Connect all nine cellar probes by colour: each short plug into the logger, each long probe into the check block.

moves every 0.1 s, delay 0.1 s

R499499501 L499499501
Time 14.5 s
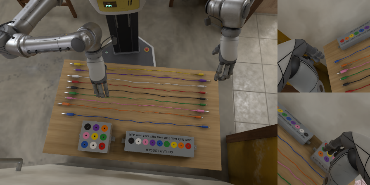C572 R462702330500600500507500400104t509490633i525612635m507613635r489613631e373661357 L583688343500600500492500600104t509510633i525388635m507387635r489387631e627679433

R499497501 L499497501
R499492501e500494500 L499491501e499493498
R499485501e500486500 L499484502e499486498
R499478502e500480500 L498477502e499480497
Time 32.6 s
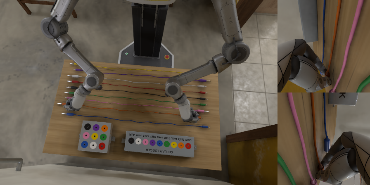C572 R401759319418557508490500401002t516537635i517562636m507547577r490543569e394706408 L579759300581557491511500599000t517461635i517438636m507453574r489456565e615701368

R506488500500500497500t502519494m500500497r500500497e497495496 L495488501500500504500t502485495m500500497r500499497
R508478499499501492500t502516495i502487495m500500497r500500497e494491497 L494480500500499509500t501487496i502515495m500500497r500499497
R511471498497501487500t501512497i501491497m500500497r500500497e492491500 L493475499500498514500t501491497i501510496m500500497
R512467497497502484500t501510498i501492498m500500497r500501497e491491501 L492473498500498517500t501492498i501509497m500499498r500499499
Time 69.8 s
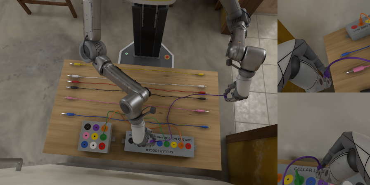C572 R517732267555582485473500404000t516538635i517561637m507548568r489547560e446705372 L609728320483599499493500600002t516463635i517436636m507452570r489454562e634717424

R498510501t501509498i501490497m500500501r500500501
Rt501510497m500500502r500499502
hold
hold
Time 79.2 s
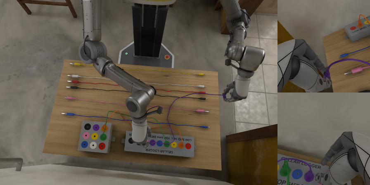C572 R510729270531594490473499404009t516532634i516570635m507546574r489544568e445700368 L607727320483598499493500600002t516463635i517436636m507453570r489454563e634717422

R460478527i500499500m499500502r500500502e461503512 L465486500500500504500
R459481528m500500502 L459484500500500506500
R458485529m500500502 L455484499499500507500t501492498
R458487530 L451484500499500507500
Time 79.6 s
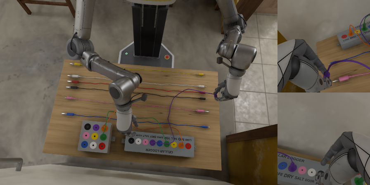C572 R494720281531594490473499404009t516533634i516569635m507546578r489543571e429702374 L593722319477597498493500600003t516463635i517436636m507453570r489454563e629720416

R458489530501499502500 L449483500499500507500t501490497i501510497m500499499r500500499
R459491530502499505500 L450484499500500507500t502489497i502511497
R461493530503499510500e468491513 L449485499500501507500t501487496i502512496m500499498r500499498
R463495530504498515500 L449486498499501508500t502486496i503514495
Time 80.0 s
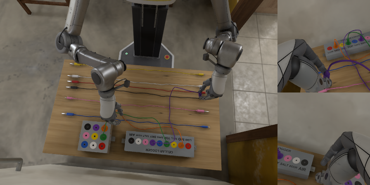C572 R477715293529595491473499404009t516533634i516569635m507546580r489543571e414704383 L571716319468595497492500600003t516463635i517437636m507452570r489454562e618723407

R463497529504497518500 L449487498499500508500t502485495i503515494
R464500529504497518500 L449488499500500508500t502485495
R464503529504498518500 L449489499500500508500t502486495i501513495
R464505529504498518500 L448490498499500508500t502485495i501515495
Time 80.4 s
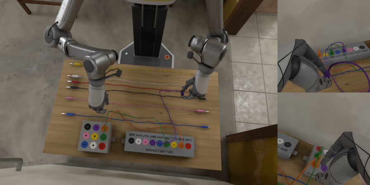C572 R461714306507600496477497403009t516533634i516569635m507546580r489543571e402699388 L549710318458590497493500600002t516462634i518437635m507451568r489453561e605726398

R464508529504497519500 L449491498499500507500t502485495m500500499
R465510528504497519500e476488514 L449492498499500507500t502485496
R466513528504498518500e478489516 L449492497499500507500t502487496i502513495e472499486
R466516528504498518500e480491518 L448493496499500507500t502486496i502514495e482494483
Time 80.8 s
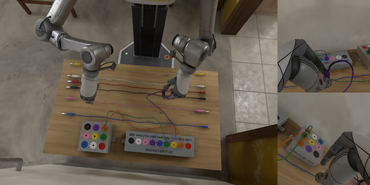C572 R445717318480598500481497402009t516533634i516569635m507546580r489543571e392694395 L527707317448586497493500600002t516463634i517437636m507451567r489453561e589728392

R467518527504498518500 L449494496499500505500t502485495e485491479
R468520526504498518500 L449495496t502485495e485487473
R469522525503498518500 L448496494t502485495e487482467
R470524525503497518500 L448496493e486478466
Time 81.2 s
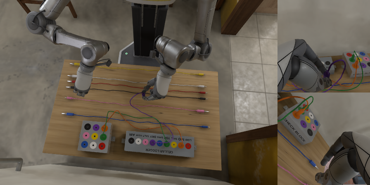C572 R430724329456590504485497401009t516533634i516569635m507546580r489543571e384691403 L504704315443582496493500600002t516462634i517437636m507451567r489453561e581724383

R473524523503498516500 L449497492e488474464
R476523520503498515500 L449497491e486471464
R480521517503499513500 L451497488e484468463
R484519515502499511500 L451497486e483462461
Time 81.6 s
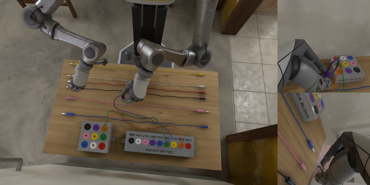C572 R417734339436577506489498401009t516533634i516569635m507546580r489543571e380690411 L482703312443582496493500600002t516462634i517437636m507451567r489453561e575714368

R487516512502499509500 L453497482e483456461
R490512509501499507500 L455496477e481452463
R495506506501499504500 L460497470e476460473
R499502503 L465500464e469471484
